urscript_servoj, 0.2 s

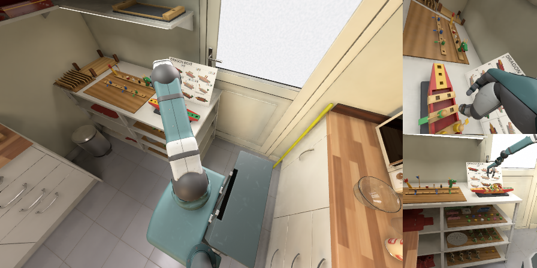R joints 49 53 71 22 1, 537 -526 1007, -3 5 -100, 64 -76 -6, 14, tips 15 26 124, 16 67 126, 7 44 72. Torso joints 730. Base. Head -65 55. Camera -30 108 1670, 24 -52 -82, -91 -42 0
servoj([0.8558, 0.9256, 1.2366, 0.3914, 0.0173])
rq_move(217)
set_thumb([0.015, 0.026, 0.124])
set_index([0.016, 0.067, 0.126])
set_middle([0.007, 0.044, 0.072])
set_torso([0.730])
set_base([0.000, 0.000, 0.0000])
set_head([-1.1343, 0.9612])

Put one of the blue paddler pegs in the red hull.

servoj([0.8687, 0.9943, 1.1325, 0.4012, 0.0028])
rq_move(216)
set_middle([0.007, 0.044, 0.073])
